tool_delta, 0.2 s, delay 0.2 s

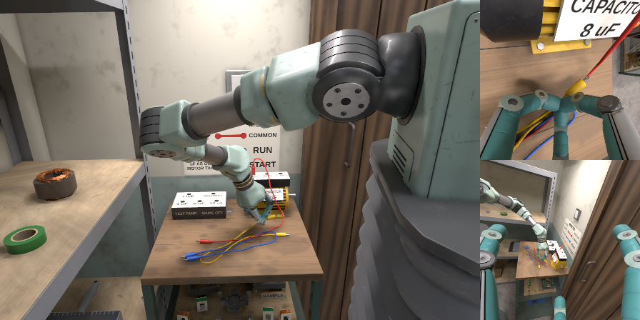R 609 39 736, -96 9 28, 29 29 91, 142, tips 0 -82 147, 71 41 147, -71 41 147. L 65 517 844, 38 91 18, 82 -42 39, 0, tips 0 5 134, 7 -2 135, -7 -2 135. Base. Camera 558, -1 35 94, 100 2 0

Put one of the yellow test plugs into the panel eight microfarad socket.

R500500500 L503506483503505508533t500477476i469516461m531516461 B500500500
